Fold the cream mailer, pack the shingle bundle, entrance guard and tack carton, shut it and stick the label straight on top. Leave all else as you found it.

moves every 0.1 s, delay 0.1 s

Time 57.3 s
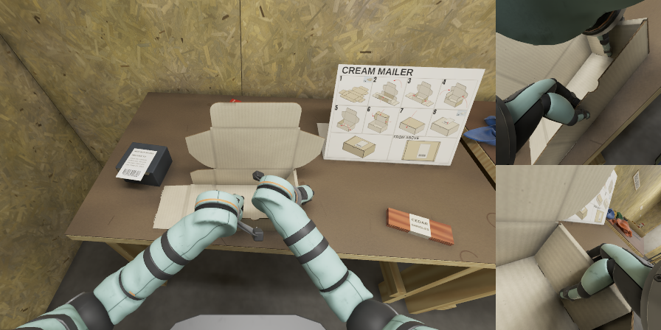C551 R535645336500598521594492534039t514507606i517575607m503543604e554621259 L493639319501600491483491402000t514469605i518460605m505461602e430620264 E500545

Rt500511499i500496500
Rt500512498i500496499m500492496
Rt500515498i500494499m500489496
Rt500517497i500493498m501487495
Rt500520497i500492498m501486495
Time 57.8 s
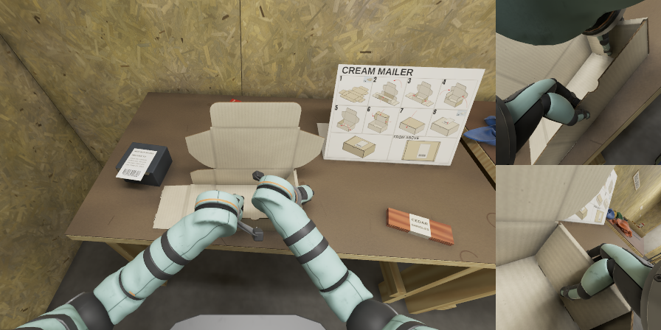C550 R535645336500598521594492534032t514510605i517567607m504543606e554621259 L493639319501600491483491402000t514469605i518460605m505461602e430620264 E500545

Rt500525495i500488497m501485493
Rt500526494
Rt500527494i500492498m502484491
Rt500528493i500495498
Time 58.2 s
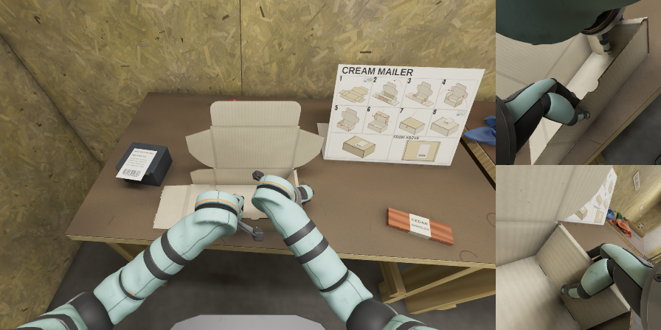C550 R535645336500598521594492534023t515513605i517555604m502542607e554621259 L493639319501600491483492402000t514469605i518460605m505461602e430620264 E500545

Rt500528493i500496499m503483490
Rt500530491i500496499m503482489
Rt501530491i500496499
Rt502530490i500495499m503481488
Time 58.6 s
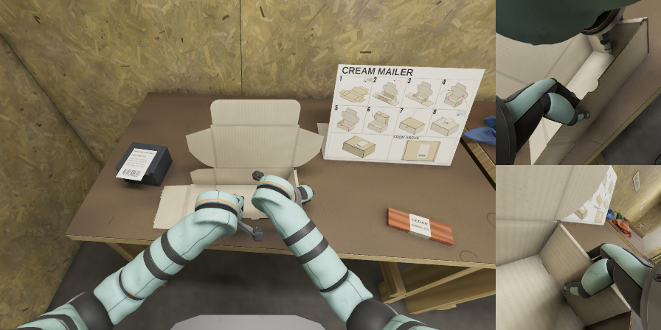C550 R535645336500598521594492535014t513519604i517550602m502542607e554621259 L493639319501600491483492402000t514469605i518460605m505461602e430620264 E500545

Rt503529489i500495498m503481488
Rt503527489i500495498m503481488
Ri500495498m503481488
Rt502524489i500495498m503481487
Rm502486491 Lt503470485i498519490
Rt501518493i500499500m502488493 Lt501485495i499509496m500502499
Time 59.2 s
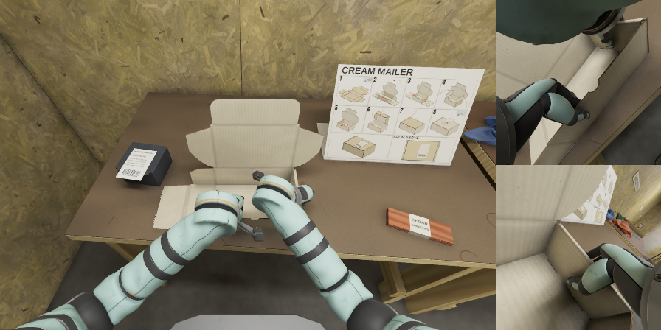C550 R535645336500598521594492535003t514528603i517547602m503541607e554621259 L493639319501600491483491402000t514469605i518460605m505461602e430620264 E500545

R499501500t500514495i500501500m502489493 L499505499t500501500i500499500m500499500
Rt500511497i500503501m502489494 L499504498
R500502500t500509497i500503501 L499501498t500501499i500498500m500498500
Rt500508498i500503501m503490495 L500497498t500501499i500498500m500497500
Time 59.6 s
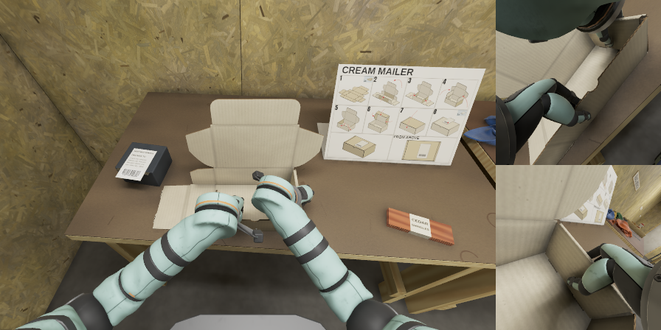C551 R535645336500598521594492535005t513528603i517550603m501541606e554621258 L493640318500600491483491402001t514472605i518458605m505459602e429620262 E500545

R500502498500501500500t500506498m503489494 L500495498t500503500i500496500m500496501
R500502498503501500500i500502500 L494484500502497495500t499508500i500487500m500488502
R500502498507500500500t499505499 L486469503505494489500t499511500i500483500m500483503
R499502498510500500500m502490495 L487460512506499491500t499507500m499486502e490495507
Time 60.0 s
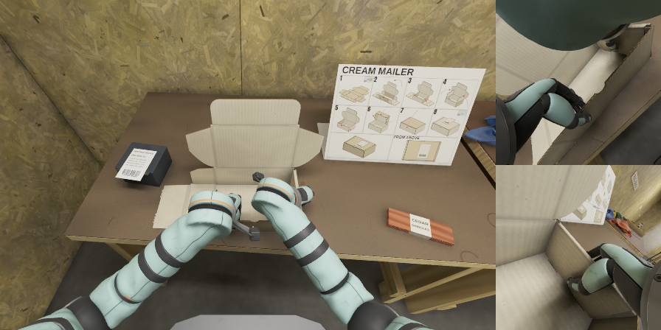C551 R535645335500597524594491534007t514527603i517553603m503541606e554622257 L491635318506600493486494401014t514477605i518450605m505452603e429620261 E500545

R499502498510500500500i500501501m501489494 L493457525504508496500e495486529
R500502499507500500500 L502459536501516501500m499497500
L512464540500522506500m499498500
Rt498506498m500491495 L523472537500526509500
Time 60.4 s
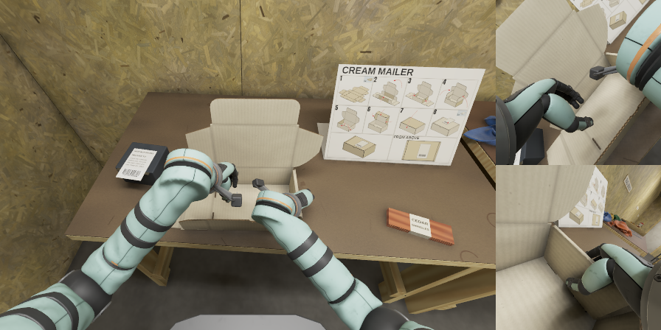C551 R535645335501593536594487533009t515525604i518554604m504540606e559623256 L490617331509600496470499405030t513482605i518439605m504440605e427615272 E500545

Rm500492496 L533481532499528509500
L544490524498527508500e526463539
Rm499491495 L553497517499526506500e527462535
L559504512500525504500e528459531
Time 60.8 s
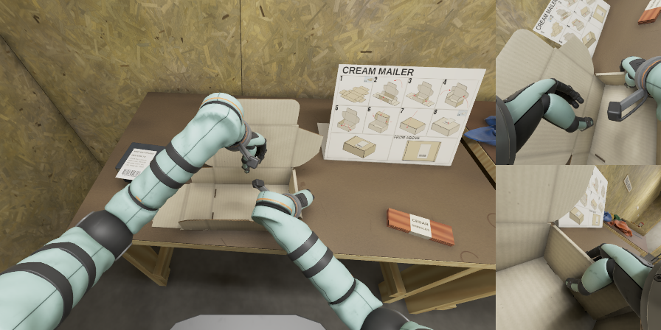C551 R535645335501593536594487533009t515525603i518554604m504539606e559623255 L509610344492599493431489428030t513482605i518439605m503439605e440594296 E500545

L562509508500523502500e532457526
L556514506500520501500e538466514
L546520504500516501500
R500501499 L532528502501511500500
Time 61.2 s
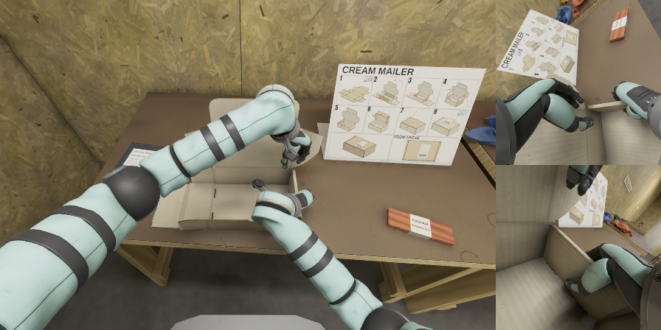C551 R534645335501593536594487533009t515525604i518554604m505539605e558623255 L531615347487599495415486450030t513482605i518439605m503439605e451581303 E500545

L518537500
R500501500500500500500 L508529499
L502513498
L499503498500500500500
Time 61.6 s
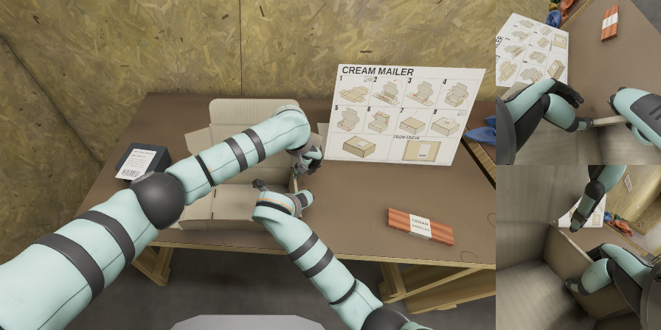C551 R535645335500593536594487533009t515524604i518554604m505539605e559623255 L538628348486599497411486456030t513482605i518439605m503439605e463582300 E500545

L499500499
hold
hold
L499502498501501500500
L499507498501502500500
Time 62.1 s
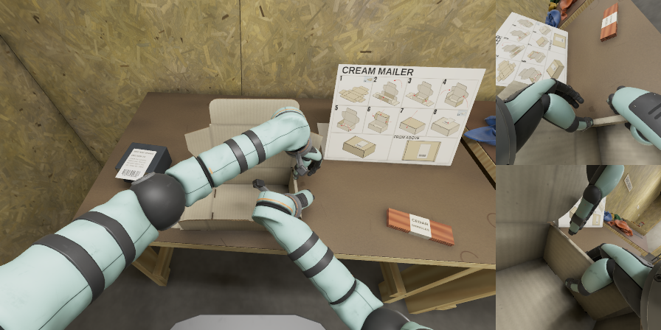C551 R535645335500593536594487533009t515524604i518554604m505539605e559623255 L538628348486599496411486456030t513482605i518439605m503439605e463582300 E500545

L499509499
L499508499e500500500
L498509499e499499502
Rm499491495 L497512499e498501501
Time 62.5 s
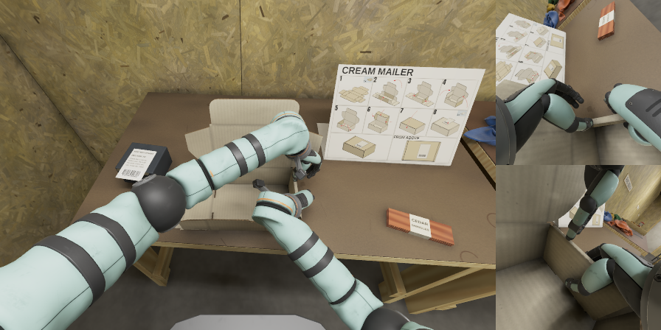C551 R535645335500593536594487533009t515524604i518554604m505539605e559623255 L539630348486599497410486458031t512483604i518439605m503439605e463583300 E500545

R500501500 L497513500e498503499
Lt502498500
hold
L497511500t502497500
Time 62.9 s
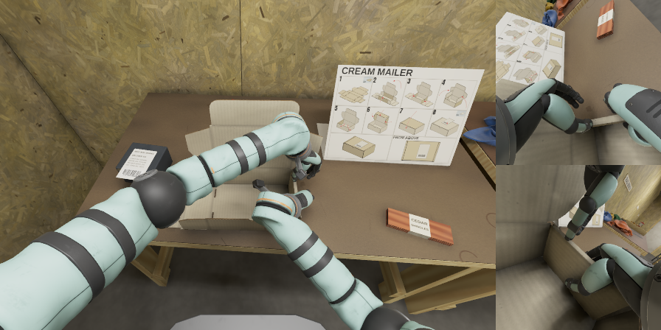C550 R535646336500593536594487532009t515524604i518554604m505538605e559623256 L539631348485599497411485458032t511484604i518439605m503439605e464581301 E500545

R500500500 Lt503496501
hold
hold
R500499500 Lt503496501
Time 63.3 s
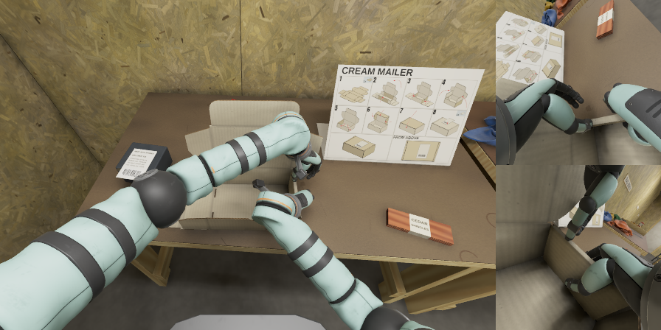C550 R535646336500593536594487532009t515524604i518554604m505538605e559623256 L539631348485599497411485458032t512484604i518439605m503439605e464581301 E500545

Lt503495501
hold
Lt504495501
Lt504494500
Lt504494500
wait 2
Lt504494500
Rt499504499m499494497
Rt500501500m500499500 L497513500
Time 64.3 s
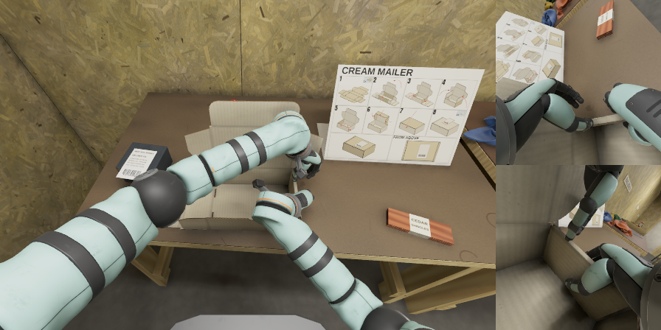C550 R535646336501593536594487533010t515524604i518554604m505538605e559623256 L539631348484599497411485458031t512483605i518439605m503439605e464581301 E500545

Rt500499500i500501500m501501500 L497514500
Rt500499500i500502500m502502500 Lt504493499
R500500501500501500500t500498500i500503500m501502499 L497515500
Rt500497500i500503500m501502500 L497516500
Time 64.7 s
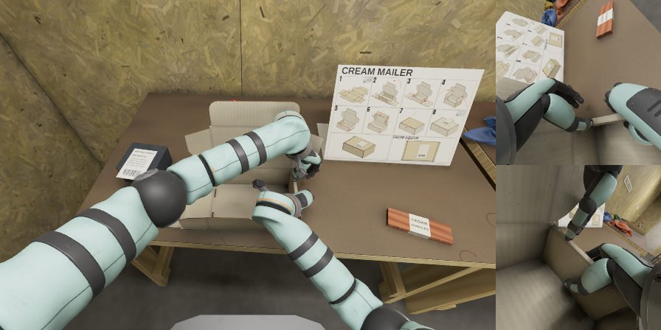C550 R535646336501593536594487533012t516522604i518555604m505540606e559623256 L538631348484599497411484458031t513483605i518439605m503439605e464581301 E500545

R499499501t499493500i500508501m501511500 L497517500
Rt498495500m500516500
Rt498498500i500504501m500515500 L497510500
R501499502i500500501m500510500 L496494500
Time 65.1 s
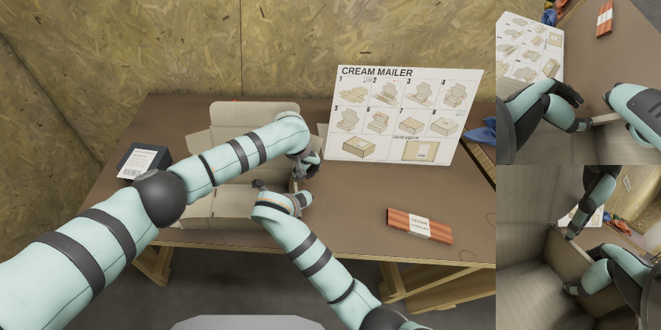C550 R535646336501593536594487532028t514517604i518563605m506552605e558623257 L538631348484599497411484458029t513481604i518439605m503439605e464581302 E500545

Ri500497500m499506500 L496476500t503495501
R499497499i500498500m498504500 L496461499t500501501
Rm498502500 L488459496501497499500t497509500i500496500m500496500
L472469494500491498500t497515500i500491500m500490500
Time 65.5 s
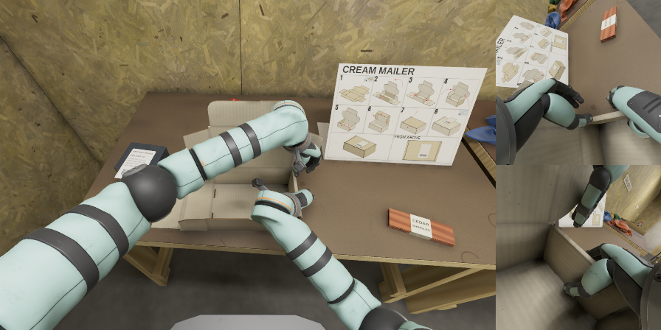C551 R534645335501593536594487532030t514517604i518561605m504560605e557623254 L536620347486599497411486457026t515478605i518439605m503439605e456578303 E500545

R499498499500501500500 L457479494500485498500t498515500i500489500m500488500
L446485495500481498500
R498492500499499499500 L442491494500479497500
R499475500497496498500 L443499493500480497500i500498500
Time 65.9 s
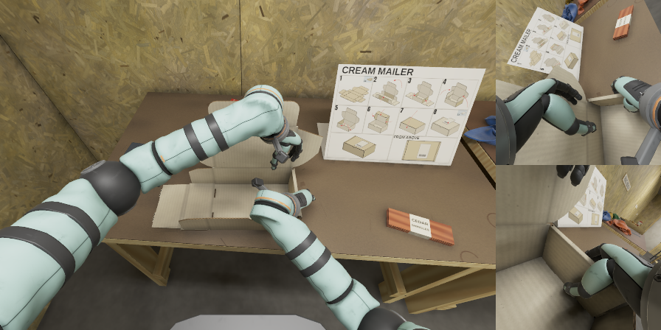C551 R534645335501594535594487531031t513517604i518561605m503561605e557623255 L517611345491599496423490437053t513493605i518428605m503427605e434581303 E500545

R500461500495493498500 L450510492500482496500t500501500
R500457500495492499500e492495511 L459527490500484493500
R504463503498489501500t499504501i500496500m500496500 L470540490501487492500
R514474508503483507500 L481545492502491494500
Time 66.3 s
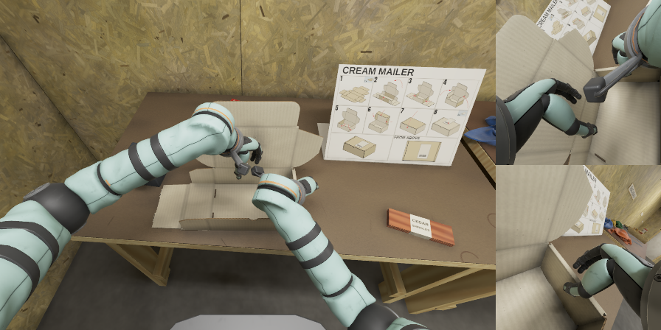C551 R534631335500595530591488540031t513517604i518561605m503561605e554622257 L498617343499600495440496420055t513494605i518427605m503427605e419588296 E500545

R522482511506478513500t499500500i500499500m500499500 L492545493502495498500
R526486512508475516500t500505499i500496499m500498499 L502543493503498501500
R527487512508474516500t500502500i500499500m500499500e580480496 L508539494503499503500
R525486513508474517500e576473492 L508535494503500504500
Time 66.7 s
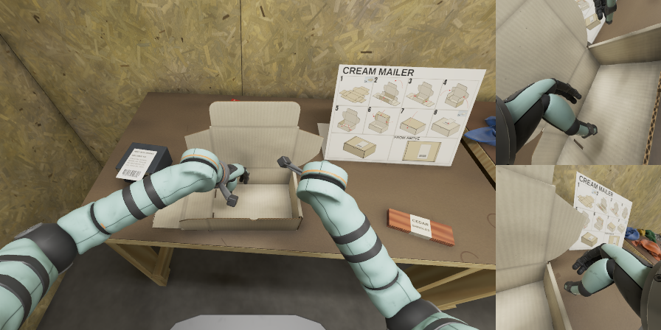C551 R541622340475591533575497566025t513520604i518557605m503558605e576619259 L494637340505600499447501415055t513494605i518427605m503427605e414600285 E500545

R524487514508474517500e566470487 L505529496
R523487514509475517500e554470487 L502521498501500501500
R520488520507474515500e541468499 L500513498
R513492536504472510500e524465524 L498511498
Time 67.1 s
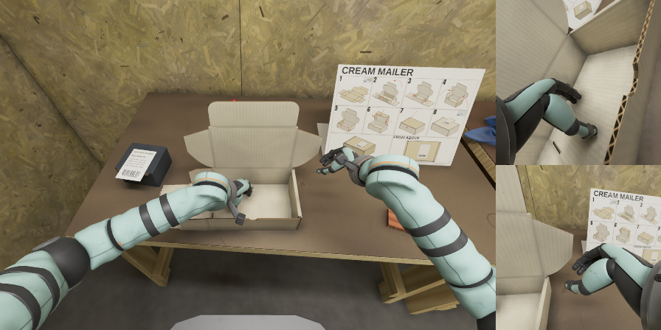C551 R551615347439575524538502592022t513522605i518557605m503556605e608603255 L496649339501600501447502415056t511495604i518427605m503427605e418605283 E500545

R507494541502476506500
R503496526501488503500
R501499509501497501500 Lt503499500
Lm501499501
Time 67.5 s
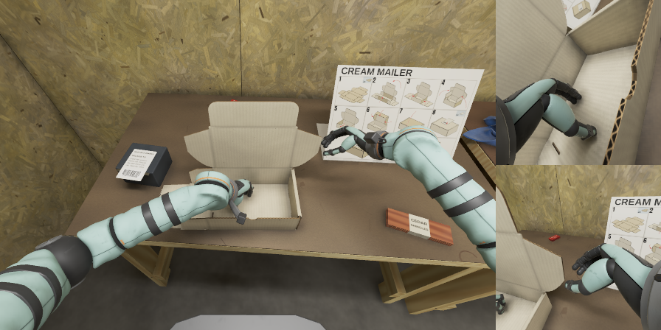C550 R553613359428569508511500599022t513522605i518557605m503556605e610596265 L496649339501600501447501415055t511496604i518428605m503428605e418605283 E500545

Lt503498501
R497500500t500505500i500495500m500495500 Li499498500
R492502501 Lt504498501m500499501
R488503501t500506500i500495500m500495500
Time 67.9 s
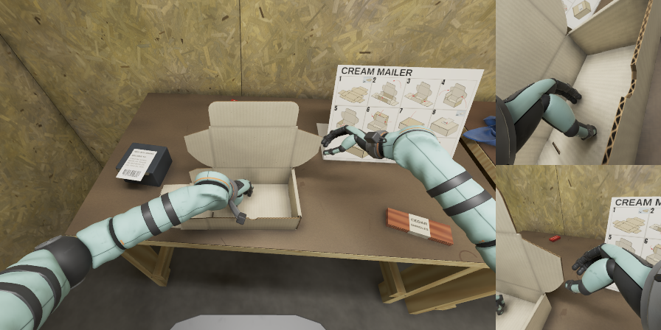C550 R553613359428569508512500599020t513523605i518556605m503556605e610596265 L496649340501600501447501415056t511495604i518427605m504427605e418605284 E500545

R486503501500499499500t500506500i500494500m500495500
R485503501t500505500i500495500m500495500 Lt504497501m500498501
R486504501t500500499i500494500m500494500
R488503501i500494500m500494500 L498510498501499499500i500501500
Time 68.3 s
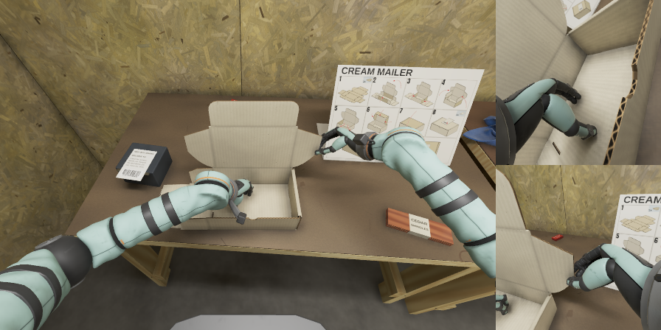C550 R547616360429570508511500599006t513530605i518548606m503548606e606598267 L496649340500600501447501415056t512495604i517426605m504428605e418605284 E500545

Ri500494500m500494500 Lt505497501
R497499497500503500500t500506499i500498498m500500499 Lm500498501
R496499488500512500500t501511498i500497497m500500498
R493498482500520500500t501514497i499496497m500499498 L498511498
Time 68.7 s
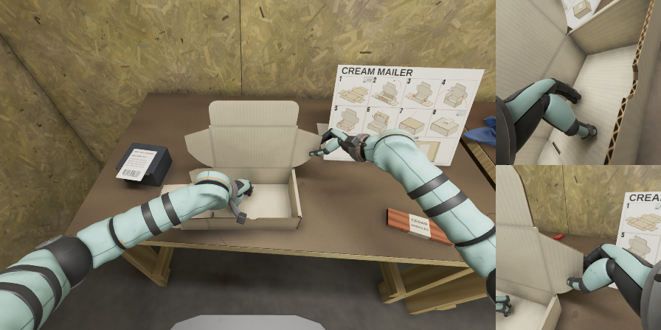C550 R545616359429570509513500599001t512529604i518543606m503543606e605599267 L496649339501600501447501415056t512495605i517427605m504428605e419605283 E500545

R490497481500522500500t501510497i499494497 Lm499497501
R486497483500522500500m500496498 Lt506496500
R482498486500522500500
R479498488500522500500t503507498
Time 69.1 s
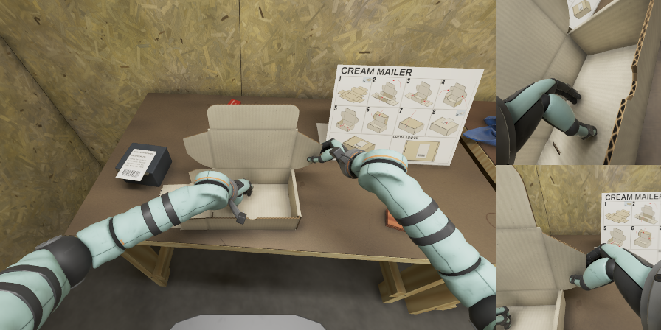C550 R541616352436570531543500590000t511534604i517545605m503545605e598610259 L496649340500600501447501415056t511495604i517427605m503428605e418605284 E500545

R477498490500522500500i500493498 Lt507495501m500496502
R479499492500518500500t501505499i500495499m500499500
R484499491t499502499i500498499m500501500 Lt508495501
R488499491500500500500t498500499i500499499m500502500
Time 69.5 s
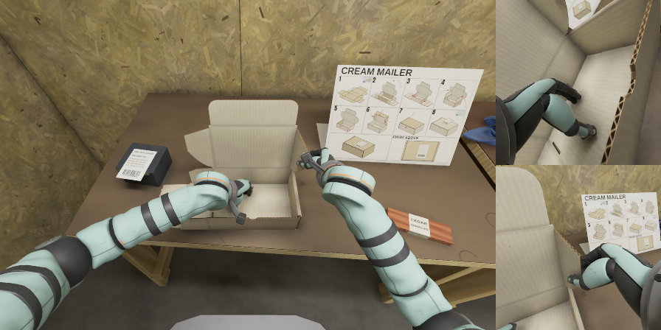C550 R535615348448570550569500572000t514533604i517548606m503543604e579620256 L496649340501600501447501415055t511495604i517427605m503427605e418605284 E500545

R489500494500496500500t497499500i500498499m500502500 Lt508496501
R488500497500494500500t498499500i500497499m500502500 L498511499
R487500498499493500500t498499499i500497498m500503500
R485500499499492501500t498495499i501500498m500508500
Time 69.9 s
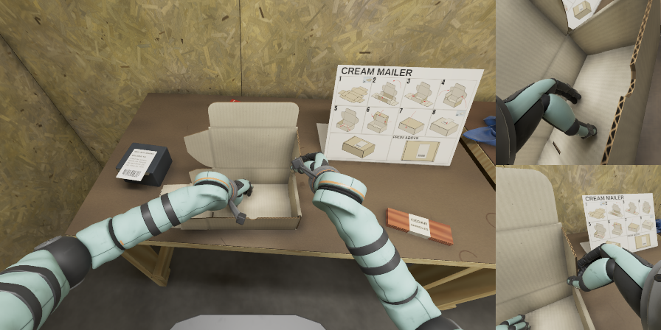C550 R531615345448570549568499574009t513529605i516555607m503546605e577621254 L496649340501600501447501415055t512495605i517427605m504427606e418605284 E500545

R483501501500491501500t498489499i501503497m500513501
R480502505500491500500t499489499 Lt509496500m499496500
R478502512499492500500t500493499i502500497e499494518
R479501519499494500500t501498500i502500499e497492523
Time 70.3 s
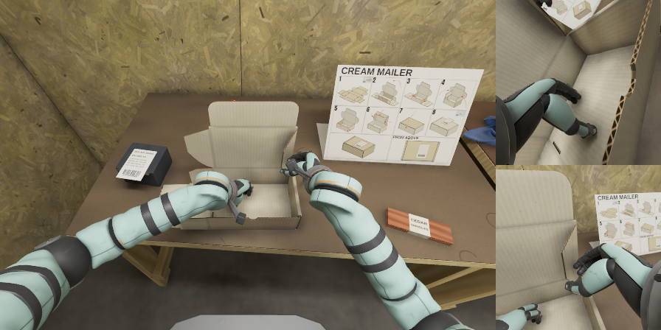C550 R523615346442569542558500581030t512517604i517561604m503559605e577619259 L496649340501600501447501415055t512494605i517427605m504426606e418605284 E500545

R484501524500496500500t501501501m501501500
R491501525500497500500t501502501
R496501523500497500500i501501501 Lm499499501
R500501519500497500500i500501502m500501500
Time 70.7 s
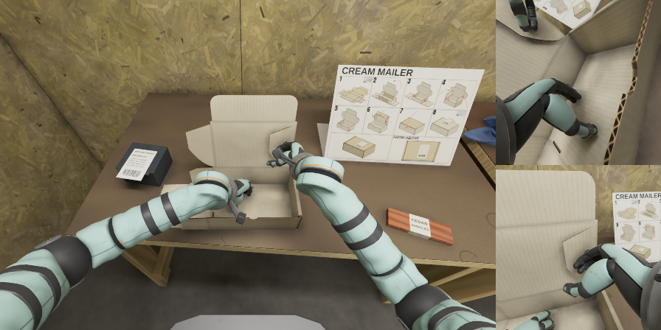C550 R518616354440570539554500584030t512517605i518560604m503560605e576617266 L496649340501600501447501415056t513494604i517427605m503425605e419605284 E500545

R501501511 Lm500500501
R502500500500498500500i499500501m500504501 Lm500501501
R503498485500496500500m500505501
R507498474500494500500m500505501 Lm500502501
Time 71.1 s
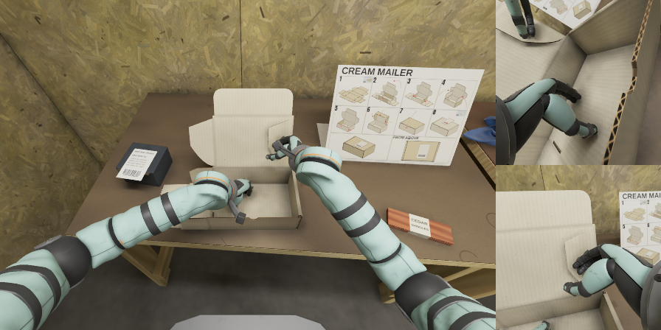C550 R518616357438570536550500586029t513518605i518560605m503558605e578615267 L496649340501600501447501415056t513494604i517427605m503424605e419605284 E500545

R513498471500493500500m500505501e526501481 Lt507496501
R519497475500491500500m500501500 Lm499502501
R524498482499489500500m500499500 Lt506496501
R524499488499489500500 Lm500503500
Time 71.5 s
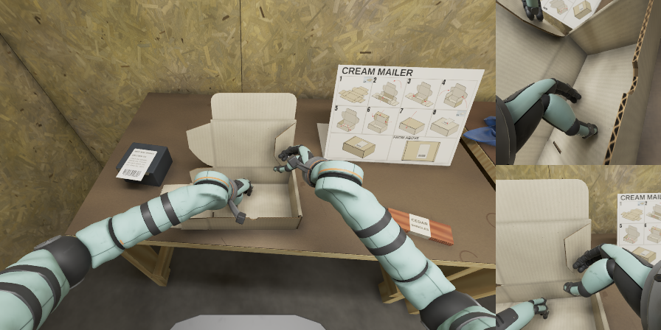C550 R523615347435570530542499591031t513518605i518560605m503563606e587615261 L496649340501600501447501415056t513495605i517427605m503425605e418605284 E500545

R520499494500491501500m500498500
R516499498500493500500
R515499498500493500500 Lm500503500
R516498492500494500500
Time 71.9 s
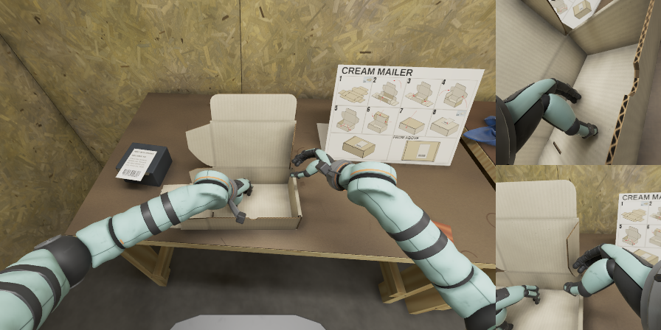C550 R531615343431570521529500596030t513518605i518560605m503561606e599609257 L496649340501600501447501415057t513495605i517427605m503426605e418605284 E500545

R519497480
R517497476499499500500 Lm500504500
R509498486 Lt506494500
hold
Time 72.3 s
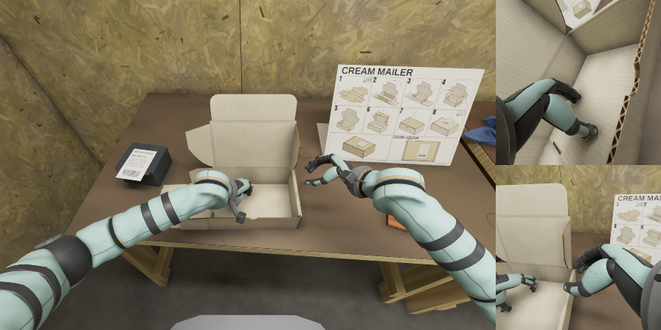C550 R539614335430570517523500597030t513518605i518560605m503560606e609605249 L496649340500600501447501415056t513495605i517427605m503426605e418605284 E500545

Lm500503501
Lt506495501
hold
Lt506494501
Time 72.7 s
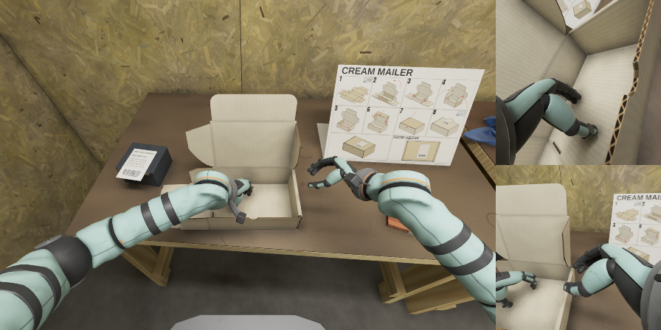C550 R540614335430570516523500597030t513518605i518560605m503560606e609605249 L496649340501600501447501415056t513495605i517427605m503427605e418605284 E500545

R501500500
hold
hold
R493501491500494490500 L499494498t506496500i501498500m500500501
R486504482499488481500 L499477498t506503501i501492500m500493501
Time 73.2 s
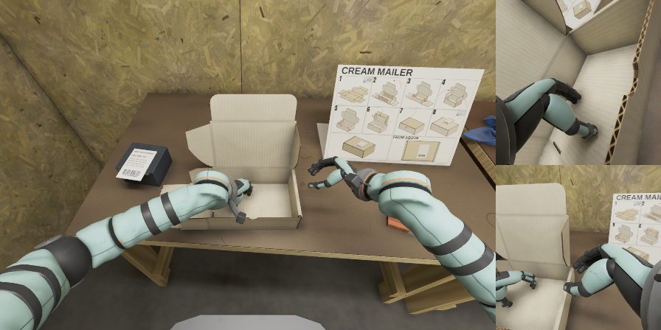C550 R540615335430570516523500597030t513518605i518560605m503560606e609605249 L496649340501600501447501415055t513495605i517427605m503427605e418605284 E500545

R483504479498486477500 L499463499t499514500i500487500m500486500
R482504477498486477500 L498460498t495517498i500487499m500484499
R480506478499488478500 L491464497499496498500t495513498i500492499
R477508481500490479500 L482472496496491495500
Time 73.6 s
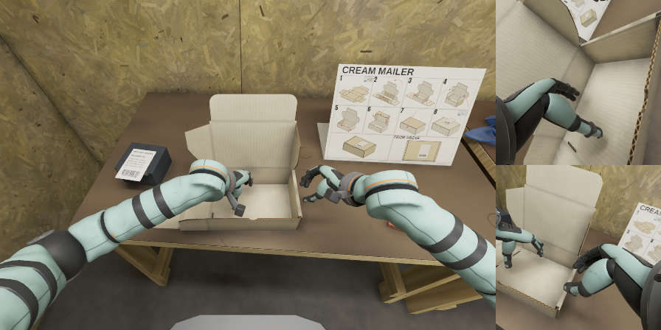C551 R534618325454589503504498600030t513518605i518560605m503560606e610600256 L495636338501600502448502415077t516504605i518414605m503415606e416602285 E500545

R473509485501492479500 L470482494493485491500
R469511489503494480500 L460490493491480489500
R466513490504495481500 L455495488492479488500
R467515491504496483500 L454498482495480487500
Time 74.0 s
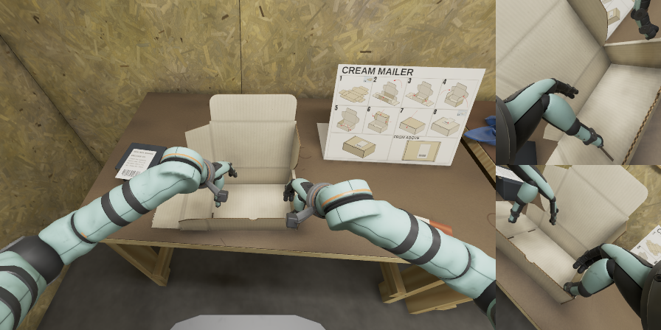C551 R523623319484599501491497600030t513518605i518560605m503560606e599603268 L483628336514599493467498405081t513510603i518411604m503410605e407601280 E500545

R480519494503498490500 L453502475499481486500
R494523497501499497500t500503500i500497500m500496500 L457505471502483487500
R501524499t500506500i500495500m500494500e505499498 L475509480503490493500
R502522500i500495500m500494500 L493512494501497498500
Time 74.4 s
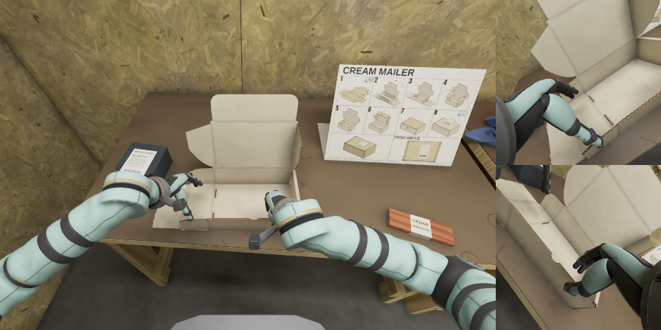C551 R515633317501600505486496599027t513519605i518559605m503559606e589607272 L463629326537593499497500400081t513511603i518411604m503410605e390604255 E500545

R502513501t500505500i500495500m500494500 L501513501
R502504501t500505500i500495500m500494500 L502513502
R500499500500500500500t500505500i500495500m500494500 L501513501
R500498498t500505500i500494500m500494500 L500512499
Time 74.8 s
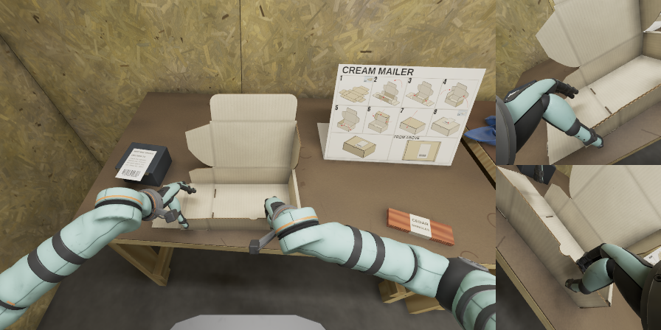C551 R515638317500600504486496599013t513526605i518553606m503551606e589607271 L462635326538593499498500400081t513510603i518411604m503410605e391606253 E500545

Rt500505500i500494500m500494500 L500512499
Rt500505500i500494500m500494500 L501511500
Rt500505500i500494500 L501506500
Rt500506499i500495499m500497499
